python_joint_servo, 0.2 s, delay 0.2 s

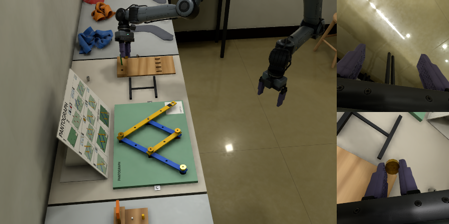R joints 35 -7 74 72 7 -97 12, 499 -428 128, 40 52 -75, 88 0 47, 24. L joints -31 -3 9 130 14 -99 -23, 242 308 168, 0 0 -100, 0 100 0, 94. Torso joints 575. Base. Camera 1389 968 1220, -48 -56 -67, -76 65 0
right.servo_j([0.613, -0.124, 1.288, 1.255, 0.120, -1.696, 0.202])
right.gripper.move(0.024)
left.servo_j([-0.548, -0.053, 0.156, 2.270, 0.236, -1.726, -0.394])
left.gripper.move(0.094)
torso.move(0.575)
base.move(0.000, 0.000, 0.000)

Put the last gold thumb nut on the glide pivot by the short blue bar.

right.servo_j([0.545, -0.242, 1.159, 1.339, -0.130, -1.608, -0.078])
right.gripper.move(0.000)
left.servo_j([-0.548, -0.054, 0.157, 2.270, 0.236, -1.725, -0.396])
